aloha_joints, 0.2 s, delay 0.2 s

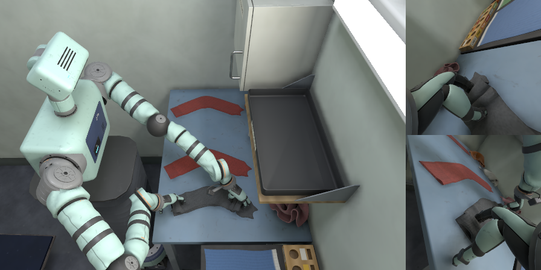R joints 62 61 -99 135 27 -71 106, 330 -136 15, 0 0 -100, 88 48 0, 81, tips 13 -7 104, 18 86 105, 3 87 105. L joints 82 -14 -77 9 79 -40 30, 606 -126 15, 0 0 -100, -89 45 0, 38, tips 13 -13 104, 17 -63 105, 3 -65 105. Torso joints 268. Base. Camera 485 -621 1072, -2 63 -77, 100 0 -2
[1.423, -0.238, -1.346, 0.157, 1.380, -0.696, 0.531, 0.47, 0.013, -0.013, 0.104, 0.017, -0.063, 0.105, 0.003, -0.065, 0.105, 1.079, 1.066, -1.732, 2.353, 0.468, -1.231, 1.852, 1.00, 0.013, -0.007, 0.104, 0.018, 0.086, 0.105, 0.003, 0.087, 0.105, 0.268, 0.000, 0.000, 0.000]

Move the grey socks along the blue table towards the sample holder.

[1.420, -0.230, -1.352, 0.173, 1.375, -0.698, 0.545, 0.47, 0.013, -0.013, 0.105, 0.017, -0.063, 0.105, 0.003, -0.065, 0.105, 1.072, 1.073, -1.732, 2.362, 0.461, -1.232, 1.853, 0.99, 0.013, -0.007, 0.104, 0.018, 0.086, 0.105, 0.003, 0.086, 0.105, 0.268, 0.000, 0.000, 0.000]
